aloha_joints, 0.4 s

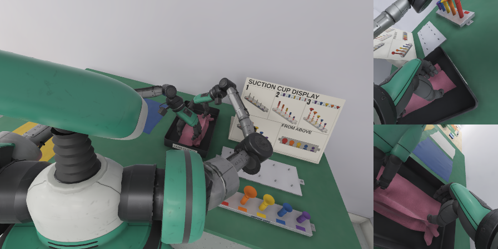R joints 83 56 -58 72 106 -80 -60, 603 -317 41, 2 0 -100, 35 94 1, 52, tips 15 14 124, 21 80 125, 4 80 126, -12 81 121, -28 83 109. L joints 103 -10 -89 60 115 -63 -46, 446 -255 42, 0 -1 -100, 35 94 -1, 46, tips 15 -16 125, 21 -77 125, 4 -77 125, -13 -78 122, -28 -80 109. Torso joints 162. Base. Camera -121 -163 619, 74 -11 -67, -4 -99 11
[1.805, -0.183, -1.551, 1.046, 2.009, -1.099, -0.801, 0.48, 0.015, -0.016, 0.125, 0.021, -0.077, 0.125, 0.004, -0.077, 0.125, -0.013, -0.078, 0.122, -0.028, -0.080, 0.109, 1.452, 0.986, -1.006, 1.249, 1.850, -1.396, -1.040, 0.54, 0.015, 0.014, 0.124, 0.021, 0.080, 0.125, 0.004, 0.080, 0.126, -0.012, 0.081, 0.121, -0.028, 0.083, 0.109, 0.162, 0.000, 0.000, 0.000]

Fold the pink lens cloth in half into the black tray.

[1.795, -0.186, -1.555, 1.044, 2.003, -1.092, -0.804, 0.48, 0.015, -0.016, 0.124, 0.021, -0.077, 0.125, 0.004, -0.077, 0.125, -0.013, -0.078, 0.122, -0.028, -0.080, 0.109, 1.439, 0.989, -1.005, 1.250, 1.850, -1.387, -1.048, 0.54, 0.015, 0.013, 0.124, 0.021, 0.080, 0.125, 0.004, 0.080, 0.126, -0.012, 0.081, 0.121, -0.028, 0.083, 0.109, 0.162, 0.000, 0.000, 0.000]
